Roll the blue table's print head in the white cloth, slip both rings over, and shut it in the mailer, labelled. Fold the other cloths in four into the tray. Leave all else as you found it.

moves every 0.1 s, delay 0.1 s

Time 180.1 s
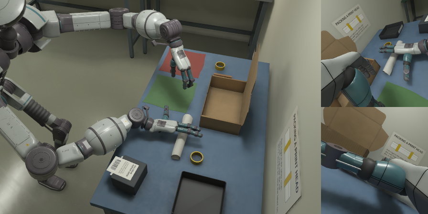C548 R524781447553584490580446472119t654501539i537677619m507689625e383739388 L524733511501600499440501580086t522495653i530389655m506388655e437709618

R503477500500500508500 L491497547501486501500
R503475499500500510500 L490500547501485500500e477493539
R504472499500500511500 L490500546500485500500
R504472499500500511500e515470502 L490500545500485500500
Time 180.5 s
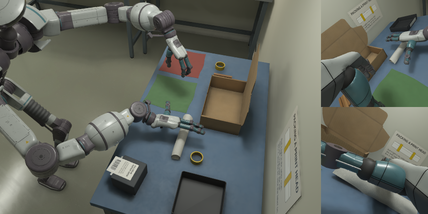C548 R525772447544589490585455472119t654501539i537677619m507689625e387731388 L520732530501600500425501567086t522495653i530389655m506388655e428707633

R505471500501500512500e515468504 L492500538500488501500
R505470499502500514500 L494501529500490501500
R505470498503500515500 L497500516
R504472497504500514500 L498501507501497500500
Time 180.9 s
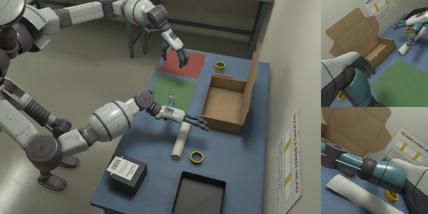C548 R526760447528596492592471472119t654501539i537677619m507689625e393719390 L517732544501600499416501554086t522495653i530389655m506388655e421705642

R504477498503500511500 L500500501
R503484498502500508500
R501492500501500504500
hold
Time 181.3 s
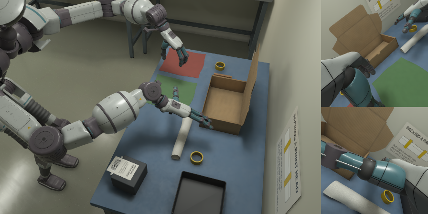C548 R527752446514599496595486472119t654501539i537677619m507689625e397713393 L517732545501600500415501552086t522495653i530389655m506388655e421705642

R500500500
hold
hold
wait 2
Rt496493520i499494507m500498504
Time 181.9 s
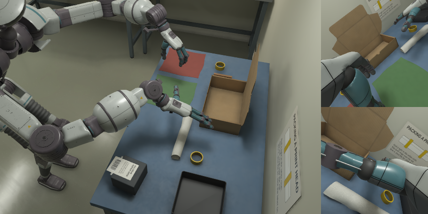C548 R527752447514599496595486472119t654501539i537677619m507689625e397713393 L517732545501600500415501552086t522495653i530389655m506388655e421705642

Rt477482558i497484517m499484515
Rt446478583i494466527m499467522
Rt411485582i494466524m499458522
Rt394501555m500461513
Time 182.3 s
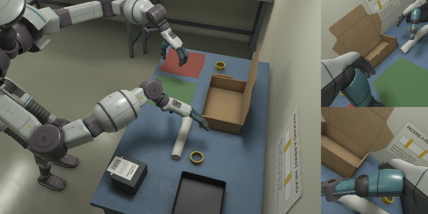C548 R527752447514599496595486472119t601477625i532646646m506657648e397713393 L517732545501600500415501553086t522495653i530389655m506388655e421705642

Ri498483508m500474507
Ri499490504m500486502
Rt486504501
Rt493504501i500497501m500496500
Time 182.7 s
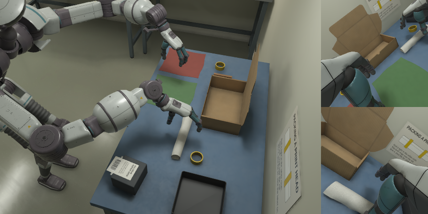C548 R527752447514599496595486472119t525486652i530630653m506631654e397713393 L517732545501600500415501553086t522495653i530389655m506388655e421705642

R500502500t496506501i500495501m500494500
R500504501t499509501i500492501m500492500
R499507501500501500500t500510501i500490501m500490501e499501499
R499509502500501499500t500510500i500490500m500490500e499501499
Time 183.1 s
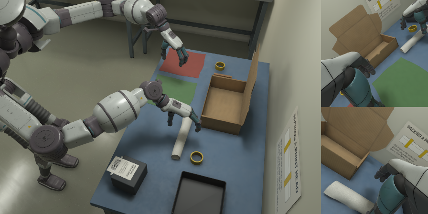C548 R527754447514599496595486471105t522496653i530621655m506622654e397713393 L517732545501600500415501553086t522495653i530389655m506388655e421705642

R499510502t500510500i500490500m500489500
R499511502499501498500t500511500i500490500m500489500
R499512502t500506500i500490500m500489500
R499513502t500505500i500496500m500495500
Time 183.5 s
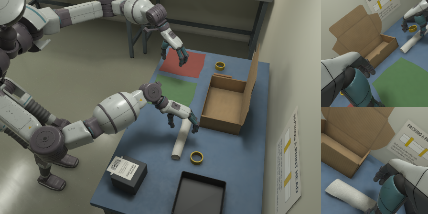C548 R526758447516599495594483470080t522508653i530608655m506608655e396715393 L517732545501600500415501553086t522495653i530389655m506388655e421705642

R500512502500500499500t500504500i500496500m500496500
R500513501t500507500i500497500
R500513500t499500500i500499500m500499500
R500512500t500501500i500499500m500499500
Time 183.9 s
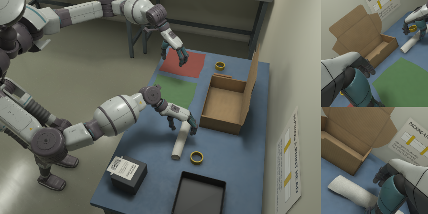C548 R526763448516598495594483470071t521513653i530604655m506604655e396718394 L517732545501600500415501553086t522495653i530389655m506388655e421705642

R500512500t500499500
R500512500
R500512500
R500511500e500502500
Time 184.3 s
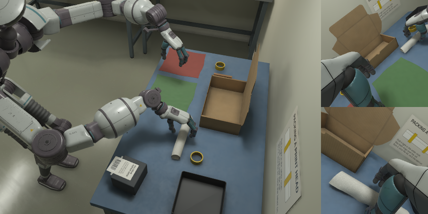C548 R526768448516599495594483470071t521512653i530604655m506604655e395721394 L517732545501600500415501553086t522495653i530389655m506388655e421705642

R500508500
R500505499
hold
hold
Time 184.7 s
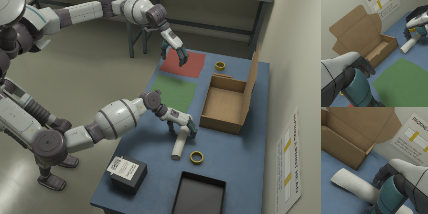C548 R526770448516599495594483470071t521512653i530604655m506604655e395721394 L517731545501600500415501553086t522495653i530389655m506388655e421706642

Rt500499500
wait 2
Rt500503500i500497500m500496500
Rt500505500i500496500m500495500
Ri500495500m500495500
Rt500505500i500495500m500495500
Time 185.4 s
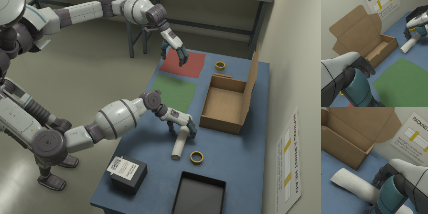C548 R526770448516599495594483470065t522515653i530601655m506600655e395721394 L517732545501600500415501553086t522495653i530389655m506388655e421706642

Rt500504500i500495500m500495500
Rt500504500i500495500m500495500
Rt500504500i500495500m500495500
Rt500504500i500494500m500495500
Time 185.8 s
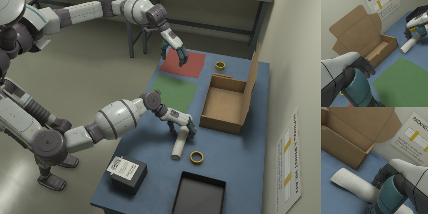C548 R526770448516599495594483470055t522519653i530595655m506594655e395721394 L517732545501600500415501553086t522495653i530389655m506388655e421706642

Rt500504500i500494500m500495500
Rt500504500i500494500m500495500
Rt500504500i500494500m500495500
Rt500504500i500494500m500495500
